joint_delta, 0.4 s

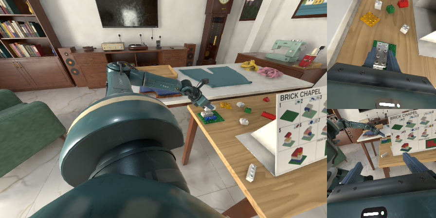R joints 21 37 12 113 -63 89 -45, 396 -204 978, 10 98 -19, 99 -10 3, 110. L joints 52 95 -67 108 -102 24 13, 494 462 835, 77 -12 -63, -15 -99 1, 30. Torso joints 260. Base. Head 69 37. Camera 61 81 1202, 29 74 -61, 93 -36 0

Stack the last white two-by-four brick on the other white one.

L494499493500485487509488 B500500500
